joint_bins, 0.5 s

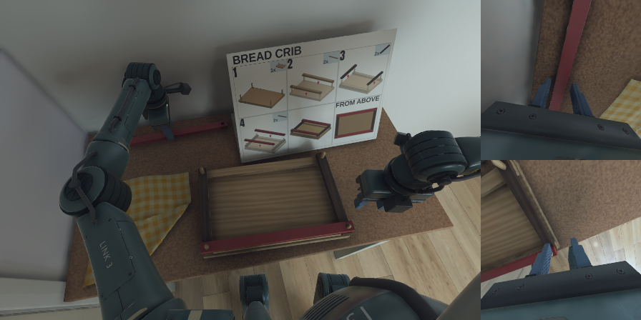R joints 92 40 -89 130 -87 91 -87, 321 -110 114, 0 0 -100, -6 -100 0, 38. L joints 77 40 -75 48 78 -89 -72, 594 395 34, 0 0 -100, -98 -19 0, 39. Torso joints 311. Base. Camera 149 160 639, 48 2 -88, -1 -100 -3

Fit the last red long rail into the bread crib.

128 128 128 128 128 128 128 89 122 126 128 123 127 135 126 89 128 128 128 128
